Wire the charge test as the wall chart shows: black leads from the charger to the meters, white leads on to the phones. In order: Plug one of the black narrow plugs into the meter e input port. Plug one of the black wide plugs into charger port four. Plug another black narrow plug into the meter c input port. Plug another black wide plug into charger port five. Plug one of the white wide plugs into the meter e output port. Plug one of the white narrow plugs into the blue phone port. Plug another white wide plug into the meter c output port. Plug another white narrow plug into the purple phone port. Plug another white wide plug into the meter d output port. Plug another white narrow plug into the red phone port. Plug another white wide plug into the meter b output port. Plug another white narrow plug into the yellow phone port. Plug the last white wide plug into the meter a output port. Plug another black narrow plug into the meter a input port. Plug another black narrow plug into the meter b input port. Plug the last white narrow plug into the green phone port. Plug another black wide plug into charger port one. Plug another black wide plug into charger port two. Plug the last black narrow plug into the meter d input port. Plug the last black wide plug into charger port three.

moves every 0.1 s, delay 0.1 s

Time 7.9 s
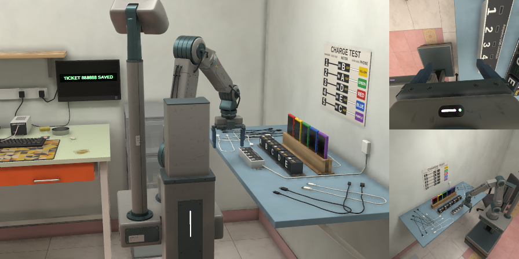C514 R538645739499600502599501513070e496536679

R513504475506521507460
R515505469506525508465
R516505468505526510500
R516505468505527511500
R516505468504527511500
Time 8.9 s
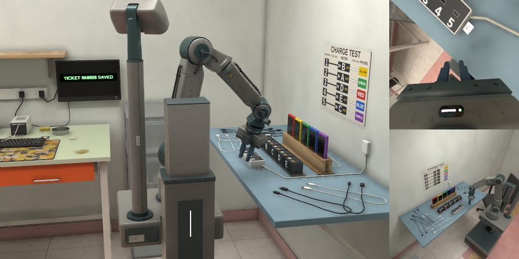C514 R553649709476594526571535439023e505537674

R516505468500524515500
R516505469499523515500
R516504470499522516500
R516504469498522517500
R516505468498522518500
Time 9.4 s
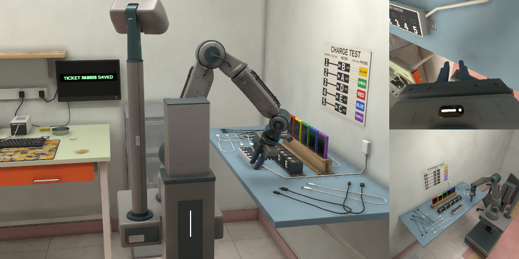C514 R561651693465586538529548417023e520541674

R516505467497522518500
R517504467497521519500
R517504467496521520500
R517504468495520521500e537522489
R516504467495519521500e536524488
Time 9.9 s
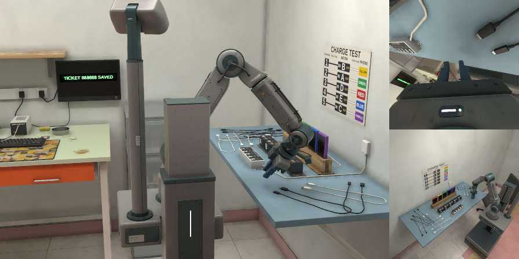C514 R569653677454575548480545413023e538551672

R516504467494519521500e536527487
R517504467494518522500
R517504467494517522500
R516504467493516522500
R515504470493514521500
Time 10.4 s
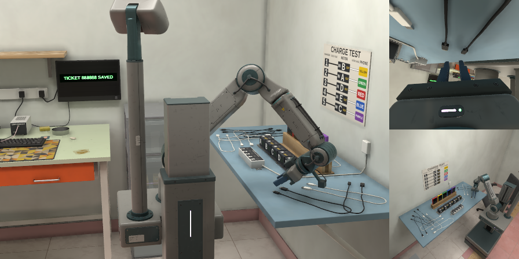C514 R578655660445561557441521422023e555565665

R512503477495511517500
R508502484497507511500
R503500492498504506500
hold
R500500501500500500500
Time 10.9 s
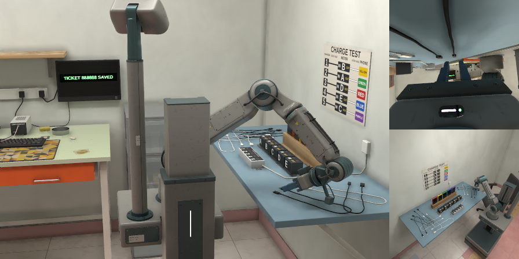C514 R582656651441553562428500431023e562574661

hold
hold
R497501503
R494502506
R489503511
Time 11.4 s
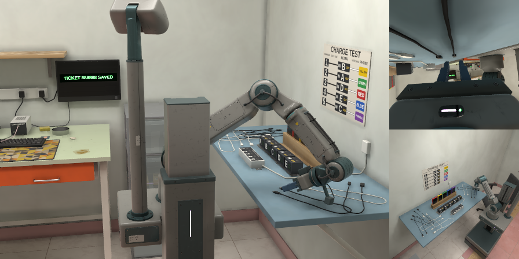C514 R581657652441553561428501431023e561573662

R487504513499501499500
R487507513
R489510511
R493511508
R496510504
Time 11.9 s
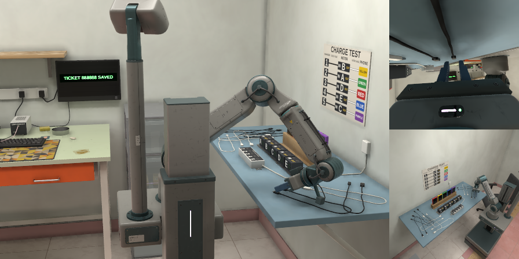C514 R576660658442554562427501431023e560570665

R498507501
R500505500
hold
hold
R500502500499500500477
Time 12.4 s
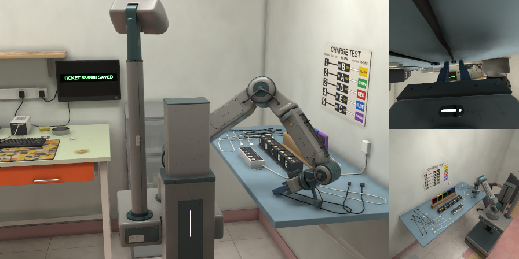C514 R575662658442554561427500431023e560571665

hold
hold
hold
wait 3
R500497500
R500489501500500499500
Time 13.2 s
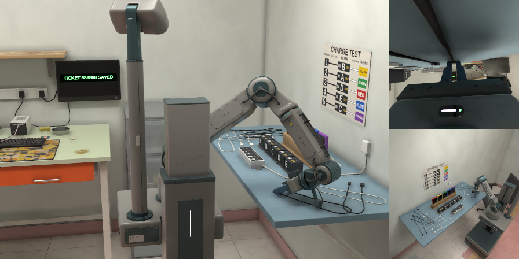C514 R575662658442554562427500431011e560571665

R501477503500500497500
R502469507500499494500
R505468516500498487500
R508471525500497480500
R510476530499496475500
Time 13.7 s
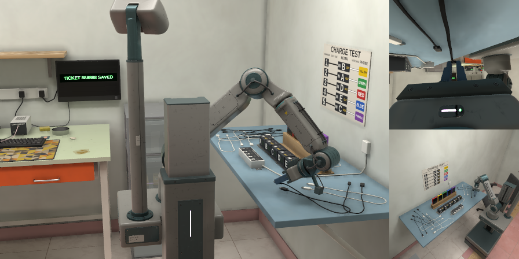C514 R577650663449561560429510430011e548558669

R511481533498495473500
R511486534497493472500
R511488534496493472500
R511489534494492472500
R512489534493491472500
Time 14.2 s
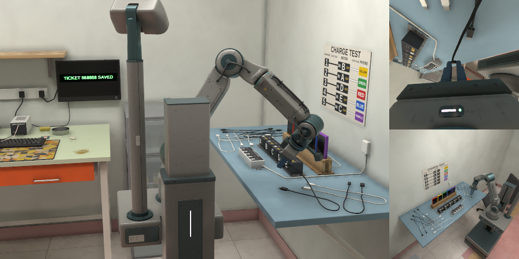C514 R582642679476581553448536422011e525544673

R512489536491490472500
R512490536490490472500
R512490535488489473500
R512491533487489474500
R512492533486490476500
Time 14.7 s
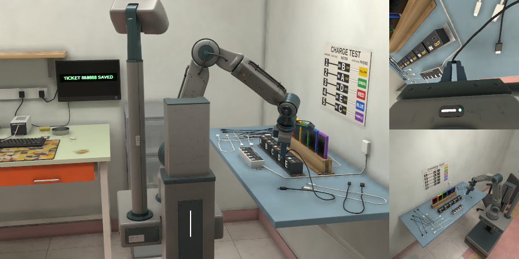C514 R589636699514593535486537408011e505537673

R511493532485490477500
R512495532484490478500
R512498531483490479500
R512503529484491481500
R513508525486492484500
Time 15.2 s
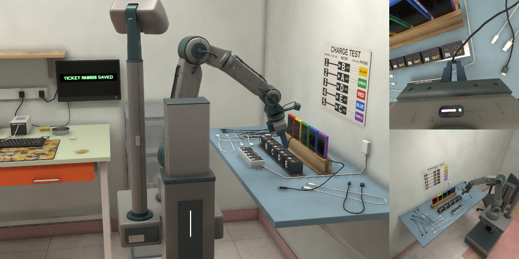C514 R594634713541590517510514401010e500536677

R515515518490495489500
R516519511494498494500
R513518504498499498500
R509513501
R505506500
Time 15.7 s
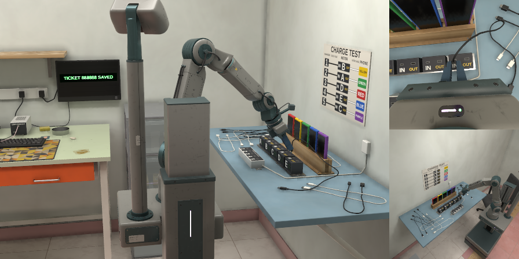C514 R600642720552585509517500402010e506539687

hold
R500500500
hold
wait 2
R502502500
R503503500500500499500
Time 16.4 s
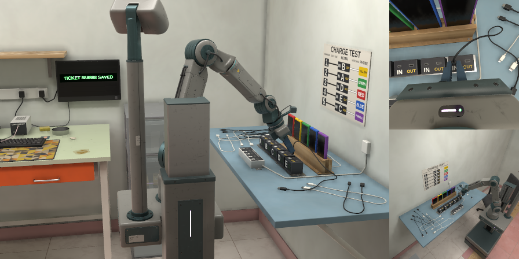C514 R601643720552585509518500402010e507540688

R503505500
R501506500
R500508499
R500508500
R500507500
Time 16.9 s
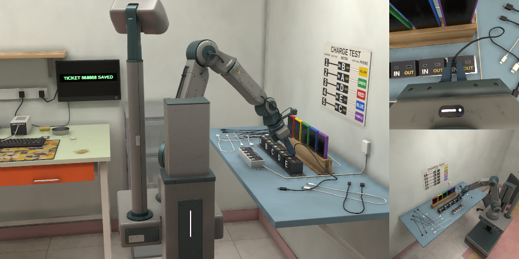C514 R602646720553585509518500402010e508541690

R500508500
R500511500
R500513500
R500513500
R500509500
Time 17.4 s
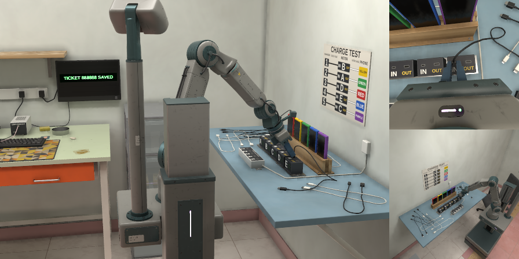C514 R602647720554584510518501402011e509541692

R500506500
R499502500
R499500500
R499498500
hold
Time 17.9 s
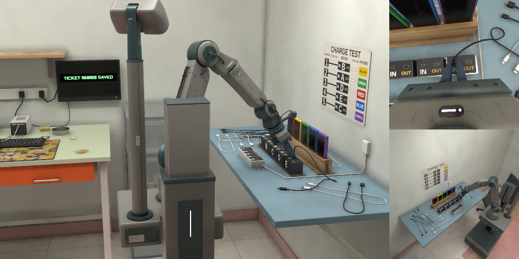C514 R602647720553584510518500402010e508541691

hold
R499497500500500500513
hold
hold
R500500500
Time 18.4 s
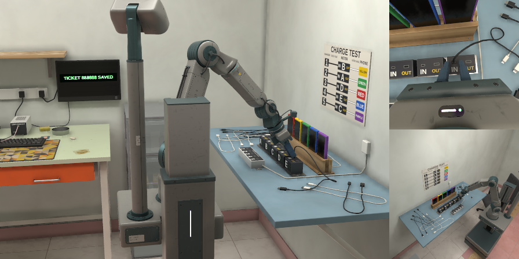C514 R602647720553584509518500402023e508541691

R500500500
R497495499
R494489499
R488479498
R485473496500500501503
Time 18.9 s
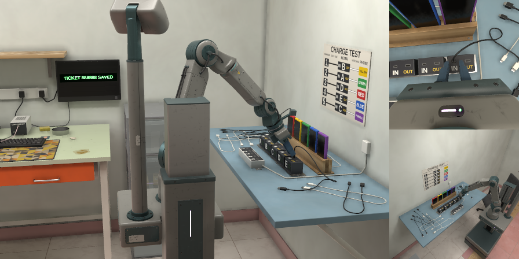C514 R600644720553585509518500402023e505539688

R484471491501501504500
R487477485503503510500
R492493477506504517500
R496507471509505523500
R498516468509506527500
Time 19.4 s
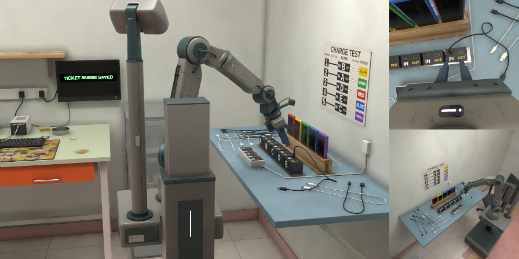C514 R594635712539591512513508401026e502537678

R499517468509506528500
R498517467508506528500
R499517466507506528500
R498517465505506529500
R498516465503507529500
